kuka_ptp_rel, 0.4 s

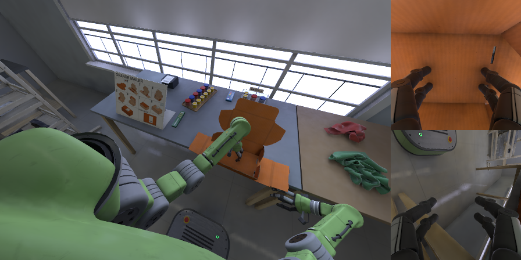R joints 43 3 37 37 85 -131 -76, 428 -320 692, 12 71 -69, 12 68 72, 73, tips 18 -45 147, 18 45 147, -18 45 147, -18 -45 147. L joints -24 8 43 56 50 -135 -18, 520 1 797, 0 0 -100, 4 100 0, 95, tips 19 55 147, 18 -56 147, -18 -55 147, -18 56 147. Torso joints 656. Base. Camera 101 29 1496, 56 26 -79, 41 -91 0

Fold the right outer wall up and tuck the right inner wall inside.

R: PTP_REL {A1 -0.35, A2 -9.09, A3 15.44, A4 1.84, A5 7.67, A6 -9.24, A7 12.10}
R: GRIP(73.5)
L: PTP_REL {A1 0.07, A2 0.60, A3 -0.64, A4 -0.43, A5 -0.40, A6 0.63, A7 -0.49}
